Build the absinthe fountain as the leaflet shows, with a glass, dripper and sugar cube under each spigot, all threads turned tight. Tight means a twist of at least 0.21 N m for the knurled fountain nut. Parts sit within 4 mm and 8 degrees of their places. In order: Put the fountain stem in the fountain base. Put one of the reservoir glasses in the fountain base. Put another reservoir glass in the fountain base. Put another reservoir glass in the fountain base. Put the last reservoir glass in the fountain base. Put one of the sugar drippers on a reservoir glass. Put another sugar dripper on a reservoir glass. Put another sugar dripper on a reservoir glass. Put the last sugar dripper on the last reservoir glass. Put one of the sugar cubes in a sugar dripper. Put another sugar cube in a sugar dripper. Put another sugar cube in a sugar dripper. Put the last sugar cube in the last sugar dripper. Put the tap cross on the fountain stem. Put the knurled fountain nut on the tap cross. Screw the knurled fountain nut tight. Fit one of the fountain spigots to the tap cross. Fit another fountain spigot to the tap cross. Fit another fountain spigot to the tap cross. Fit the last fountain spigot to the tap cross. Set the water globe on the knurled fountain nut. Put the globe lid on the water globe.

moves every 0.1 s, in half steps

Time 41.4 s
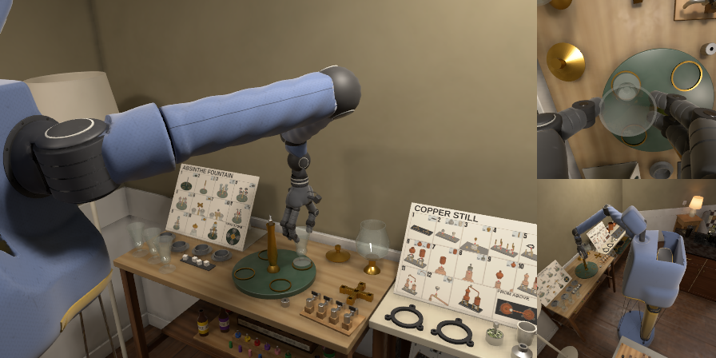C520 R520682607500600499428499431058t500459676i515539678m485540678e535543511

R498524500
R498508498502500500500
hold
hold
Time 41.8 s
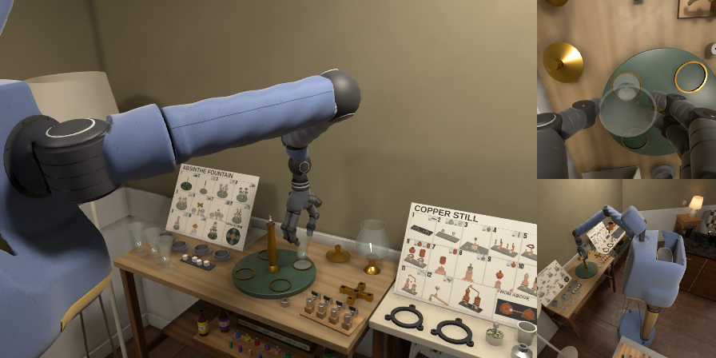C520 R520685607499600500428499431058t500459676i515539678m485540678e535545511

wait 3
R496498499t500506499i500495499m500495499
Rt500499500i500499500m500499500
Rt500498500i500502500m500502500
Rt500498500i500503500m500503500
Rt500497500i500504500m500504500
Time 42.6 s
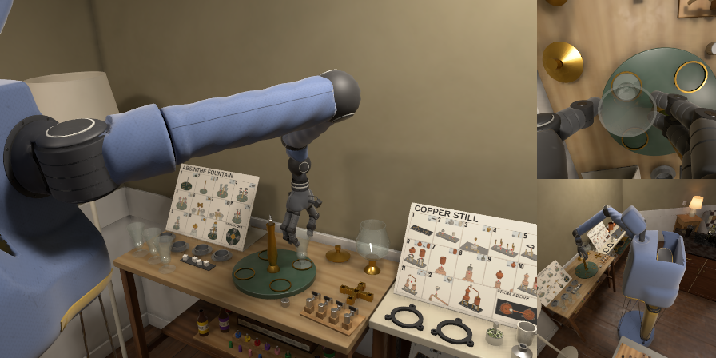C520 R520685607499600500428499431063t500456676i515541678m485542678e535546512

Rt500492500i500509500m500508500
Rt500489500i500511500m500510500
Rt500492500
hold
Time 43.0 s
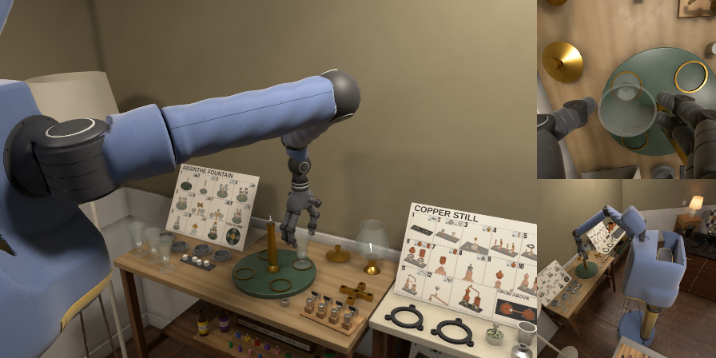C520 R520685607499600500428499431081t500447676i515551678m485550678e535546512

hold
R498482498
R498458498
R496434499
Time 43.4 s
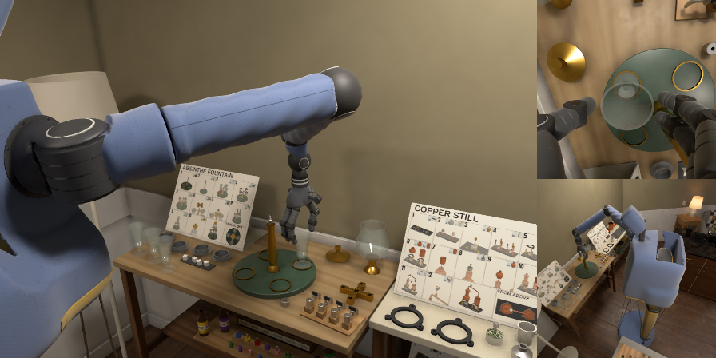C520 R520680607500600500428500431083t500446676i515552678m485552678e535544510

R494416499e499460492
R486402502e495452495
R471390507e492450499
R452390514e486452510
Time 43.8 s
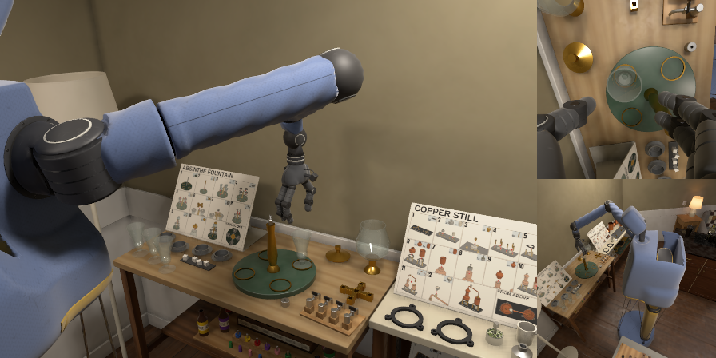C520 R516659608500600501428500431083t500446676i515552678m485552678e535533507

R426400520e478452524
R405424526
R389448530
R382472534
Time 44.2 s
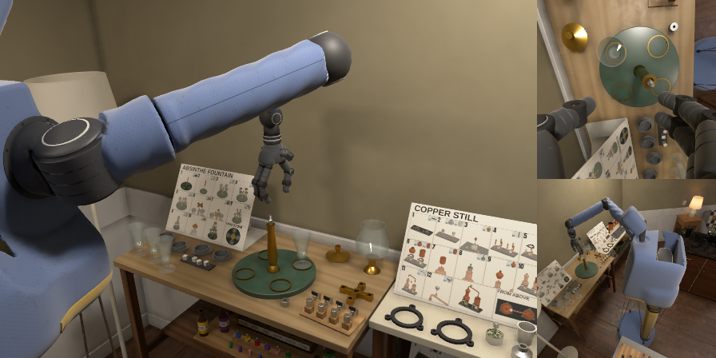C520 R499645613500600500428500431083t500446676i515552678m485552678e530525514

R378490532e458496568
R373502529e455500570
R374510521500500500500e458510566
R375518515e458516564
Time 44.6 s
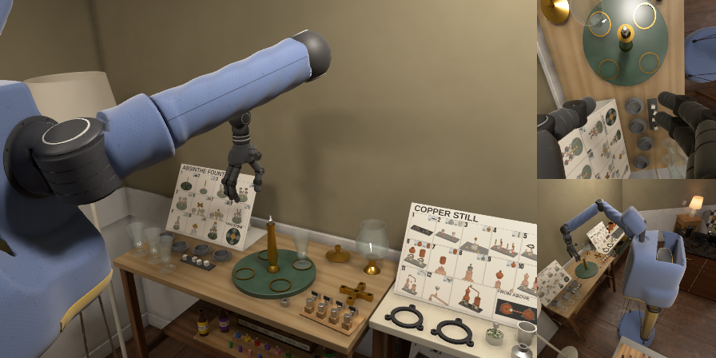C520 R469646620500600500428500431083t500446676i515552678m485552678e521524528

R376524508e456520564
R377530504e452522565
R377532502
R376538500
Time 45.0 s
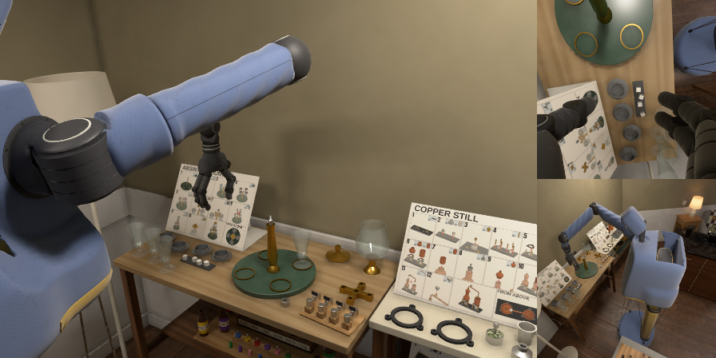C520 R443653621500600500428500431083t500446676i515552678m485552678e510527542

R378538500
R380540495e439530563
R379542493
R383544491
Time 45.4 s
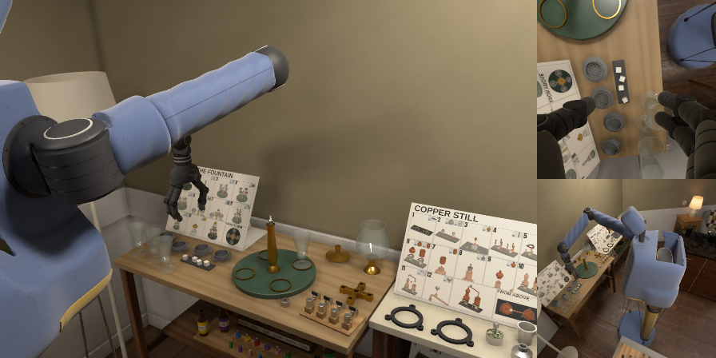C520 R418663621500600499428500431083t500446676i515552678m485552678e497534556

R387544490
R397542489
R411536490502500500500
R434532493e453528532
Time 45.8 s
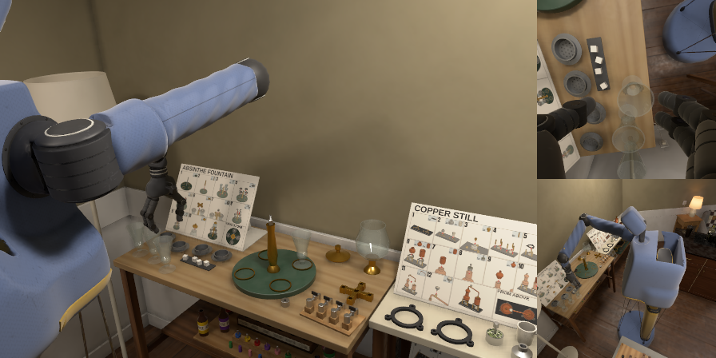C520 R399671620500600500428500431083t500446676i515552678m485552678e484542567

R459528495e473520519
R479522495
hold
R498500498
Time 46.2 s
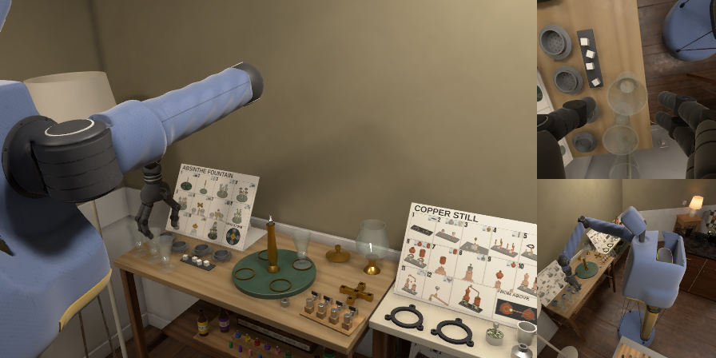C520 R394676619500600500428500431083t500446676i515552678m485552678e480545570

hold
hold
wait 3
R498500498
hold
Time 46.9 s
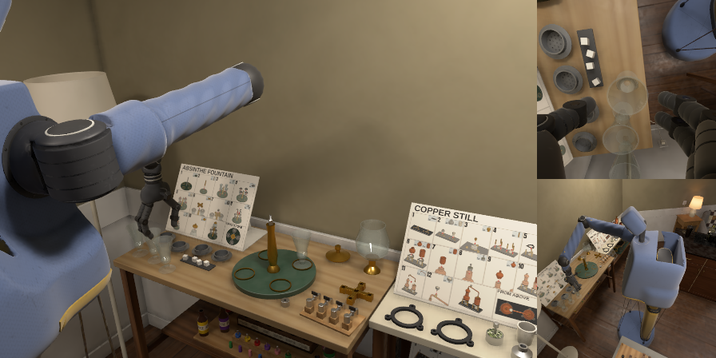C520 R394676619500600500428500431083t500446676i515552678m485552678e480545570

hold
hold
R496518499
R495540497
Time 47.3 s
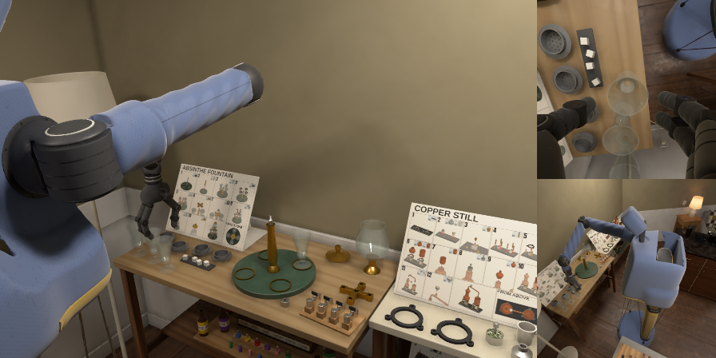C520 R394676619500600500428500431083t500446676i515552678m485552678e480546570

R495550497
R498548498
R498536498
R498524498
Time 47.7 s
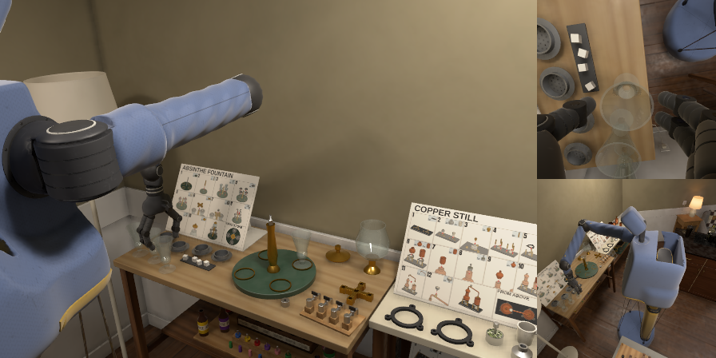C520 R394687619500600500428500431083t500446676i515552678m485552678e478554571

R498512498
hold
hold
hold
Rt500505500i500495500m500495500
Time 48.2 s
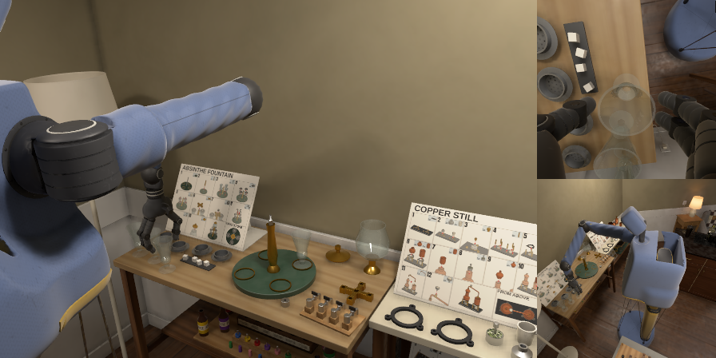C520 R393690619500600500428500431083t500446676i515552678m485552678e478555571

hold
Rt500505500i500495500m500495500
Rt500505500i500495500m500495500
Rt500505500i500495500m500495500
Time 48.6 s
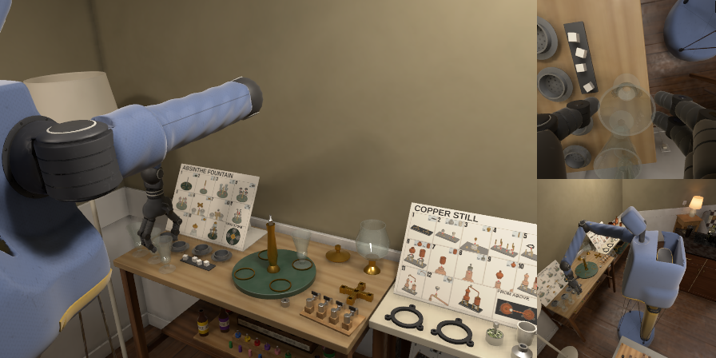C520 R393690619500600500428500431071t500452676i515546678m485546678e478555571

Rt500505500i500495500m500495500
Rt500505500i500495500m500495500
Rt500505500i500495500m500495500
Rt500505500i500495500m500495500
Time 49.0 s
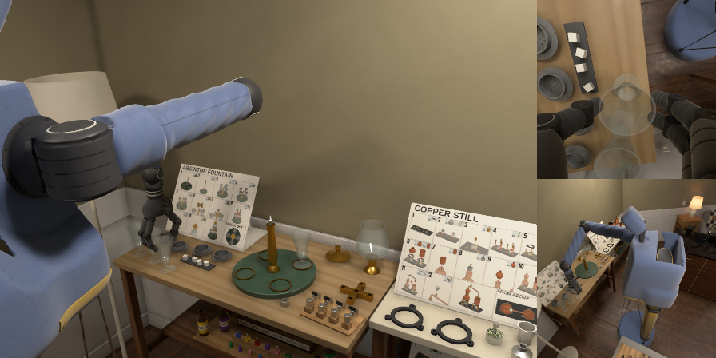C520 R394690619500600500428500431061t500457677i515541678m485541678e478555571

Rt500499500i500495500m500501500
Ri500495500m500501500
Rt500505500i500498500m500497500
Rt500511498i500495499m500493499
Rt500515497i500493498m500490498
Ri500492498m500491499
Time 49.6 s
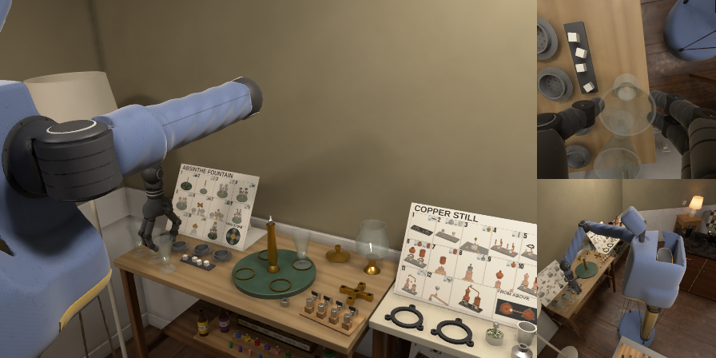C520 R394690619500600500428500431058t500459676i515539678m485540678e478555571

Ri500490498m500490499
R501484496t500512498
R507462493e513474492
R529450477e535464478
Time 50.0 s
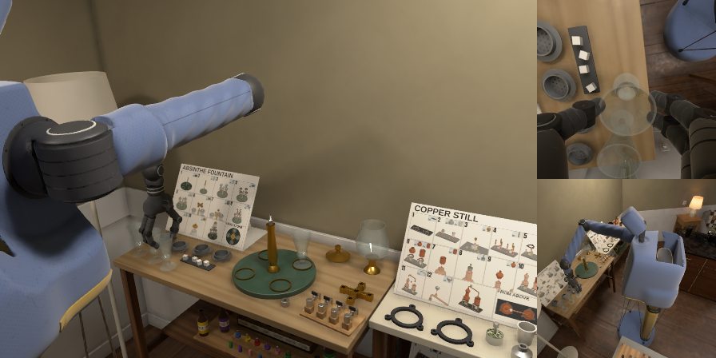C520 R395687618500600500428500431058t500459676i515539678m485540678e480552570

R560452456e564462459
R585460439
R594468432
R598474431
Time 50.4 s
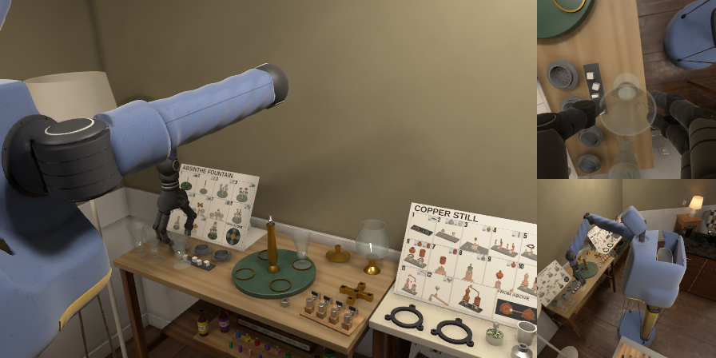C520 R414678605500600501428501431058t500460676i515539678m485540678e497545559

R598474433e586478421
R599478437e582478418
R600480441e581484412
R605482446e580488406
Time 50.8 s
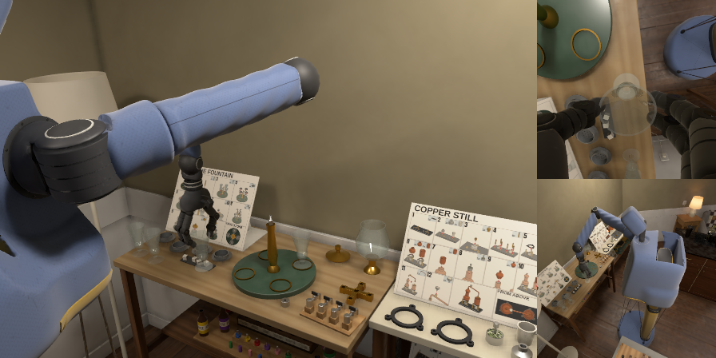C520 R433674593500600501428501431058t500460676i515539678m485540678e515541540

R612486451e577488400
R615486459e571492399
R612490463e559498405
R614492469e555498404
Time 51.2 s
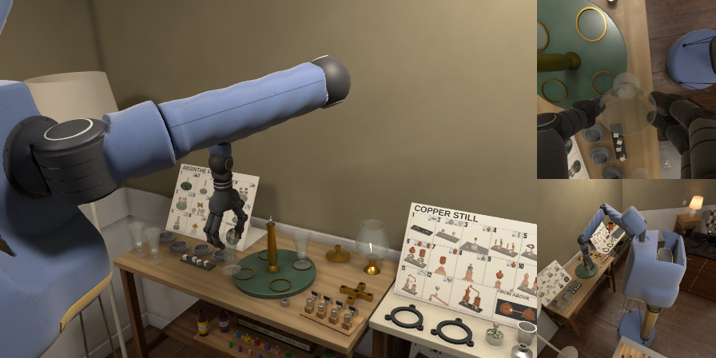C520 R461672583500600501428500431058t500460676i515539678m485540678e531538518

R613494475e550502407
R616498477e544506410
R610500480e535506419
R600504481e527510433
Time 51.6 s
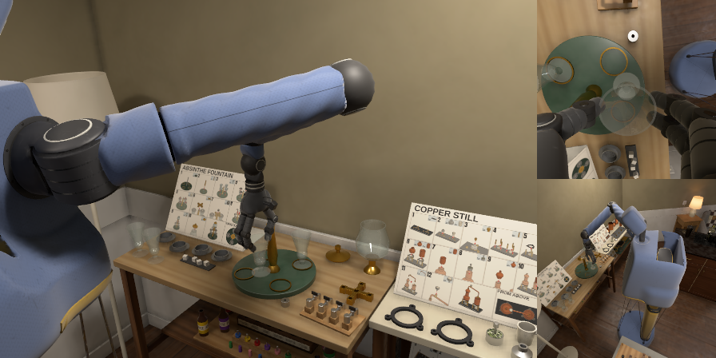C520 R486672578500600500428500431058t500460676i515539678m485540678e540539499

R585510486e521510446
R561518490
R537524492
R515518495
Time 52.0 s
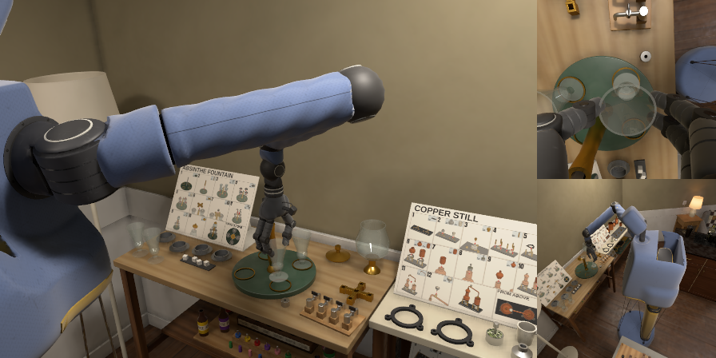C520 R498676576500600500428500431058t500460676i515539678m485540678e543541490

R502508498
hold
hold
hold
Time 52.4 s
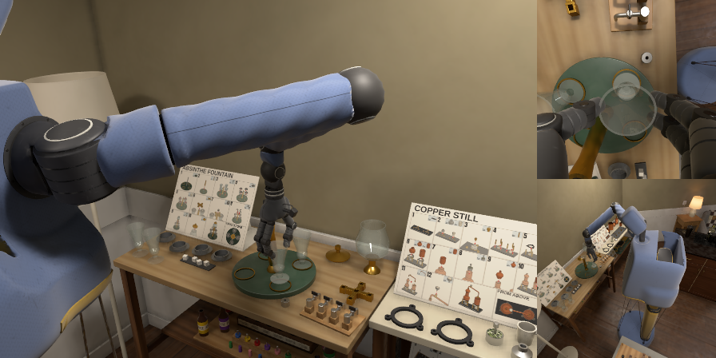C520 R499678576500600500428500431058t500460676i515539678m485540678e543542490

R502512498500500502500e503526495
R504530497501500504500e510548484
R501534496e505544493
R500522498
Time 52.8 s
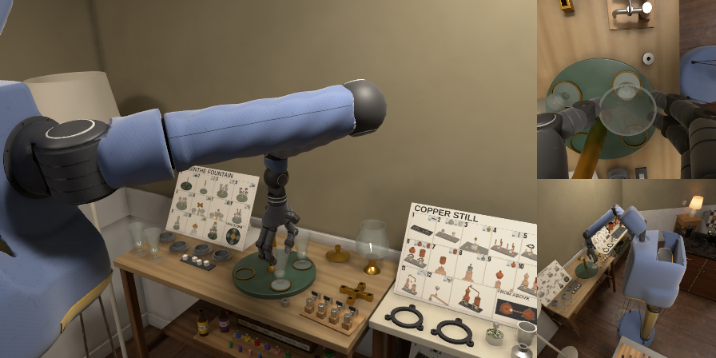C520 R500684576498600500428499431058t500460676i515539678m485540678e544548489

R496506501
R496498499
hold
hold
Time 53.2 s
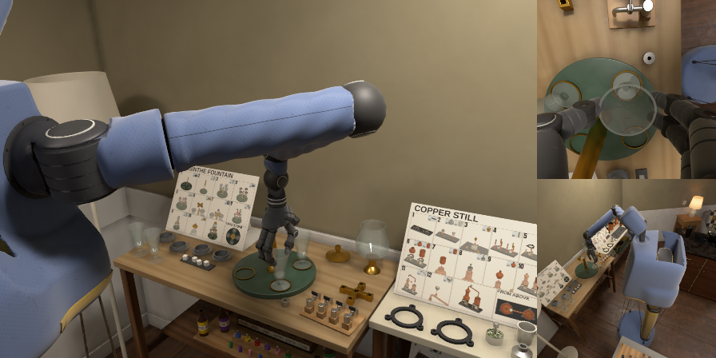C520 R499685576499600500428499431057t500460676i515539678m485540678e544549489

R498498498t500509499i500493499m500492499
Rt500503500i500497500m500497500
Rt500499500i500501500m500501500
Rt500498500i500502500m500502500
Rt500497500i500504500m500504500
Rt500496500i500504500m500504500
Rt500489500i500511500m500511500
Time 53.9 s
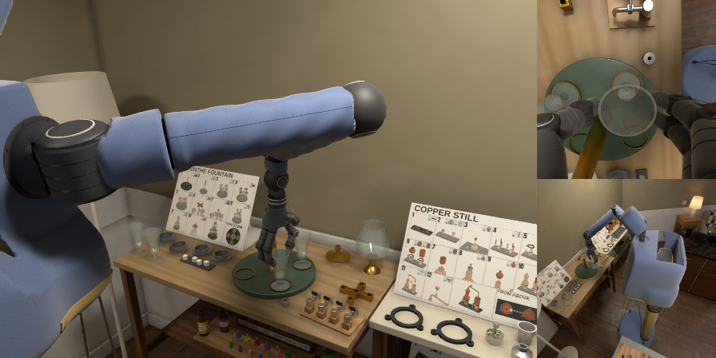C520 R500685576498600501428499431065t500456677i515542678m485544678e544549489

Ri500510500m500509500
hold
hold
R496492501
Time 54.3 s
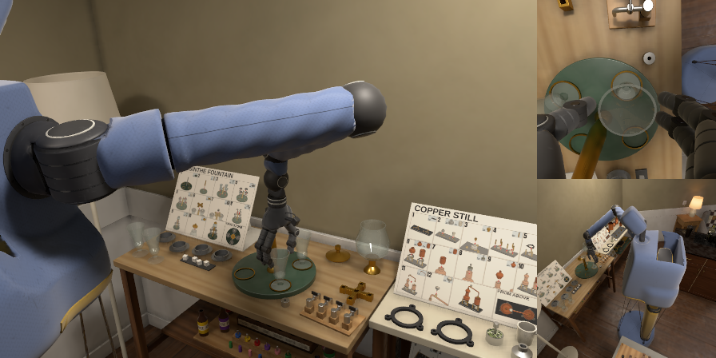C520 R499685576499600501428499431083t500446676i515552678m485552678e544549489

R496470501
R492448499
R471444499
R444452503
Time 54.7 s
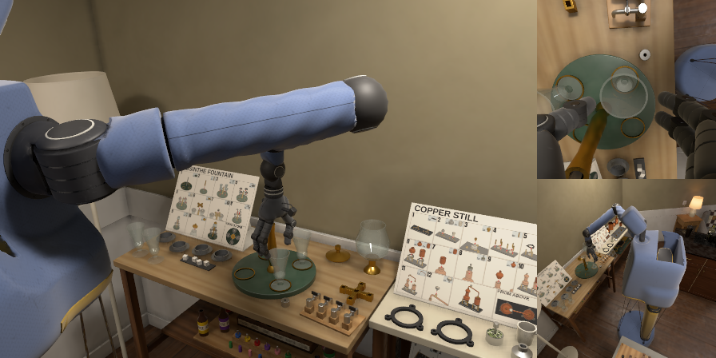C520 R496675576498600501428500431083t500446676i515552678m485552678e544546488

R408468509e482484550
R385482513e473490571
R373492515e469498582
R373494515e460502590
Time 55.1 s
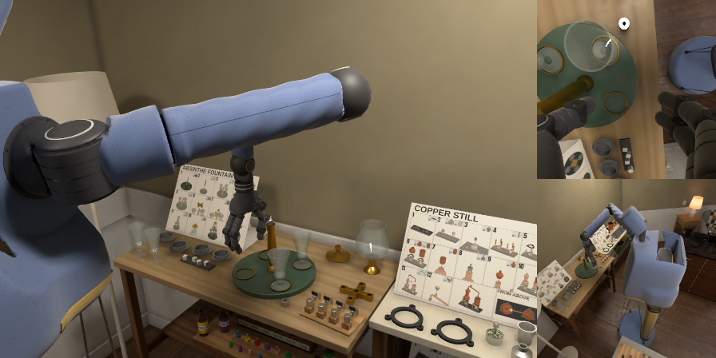C520 R471672579499600501428500431083t500446676i515552678m485552678e539543502

R373496515e454504593
R376498520500500500500e449508596
R375496531e443506599
R379498542e432508602
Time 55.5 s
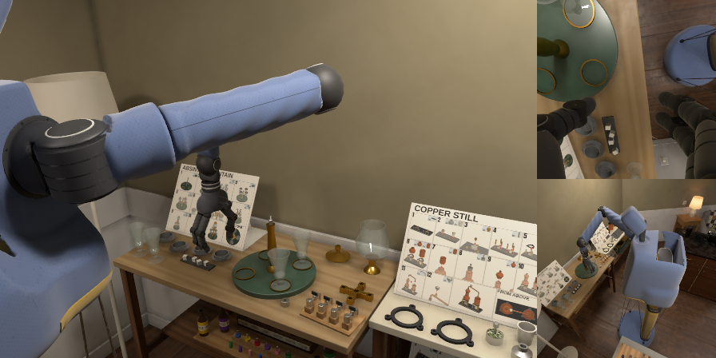C520 R445672585499600500428500431083t500446676i515552678m485552678e528543524

R383498552e427508599
R388500557e424510594
R391498565500500500500
R394496568
